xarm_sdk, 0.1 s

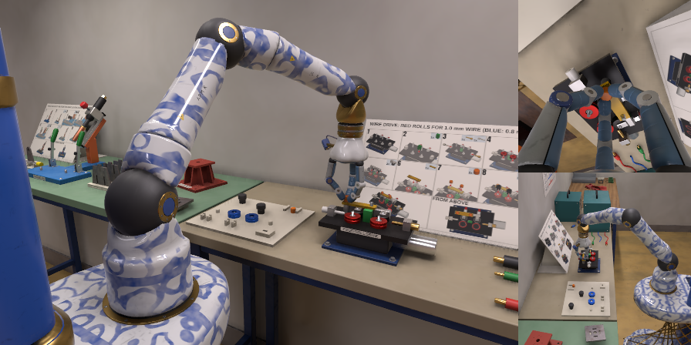R 533 -180 97, 0 1 -100, 50 -87 0, 9, tips 0 -10 145, 12 7 146, -12 7 146. Base. Camera -300 -450 389, 82 52 -26, 53 -85 -2
arm.set_servo_cartesian([533.2, -179.6, 97.3, -179.7, -0.1, 29.7])
arm.set_gripper_position(57)
arm.move_thumb(0.0, -10.4, 145.4)
arm.move_index(12.0, 7.2, 146.5)
arm.move_middle(-11.7, 7.2, 146.4)
base.move(0.0, 0.0, 0.0)

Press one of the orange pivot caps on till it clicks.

arm.set_servo_cartesian([533.2, -179.5, 91.1, -179.6, 0.0, 29.7])
arm.set_gripper_position(36)
arm.move_thumb(0.0, 5.4, 136.6)
arm.move_index(-13.8, -4.6, 128.7)
arm.move_middle(13.3, -4.8, 129.5)
